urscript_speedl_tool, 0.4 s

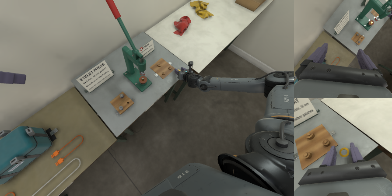R 249 729 517, -20 57 80, 97 0 25, 45. L -416 280 183, 13 91 40, 95 -1 -30, 94. Base. Camera 750, 0 93 36, 100 0 0

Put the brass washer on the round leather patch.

speedl(in_tool([-0.004, -0.001, 0.003, 0.00, 0.00, 0.00]), a=5) # right
rq_move(134) # right
speedl(in_tool([0.000, 0.000, 0.000, 0.00, 0.00, 0.00]), a=5) # left
rq_move(0) # left
set_base([0.000, 0.000, 0.000])
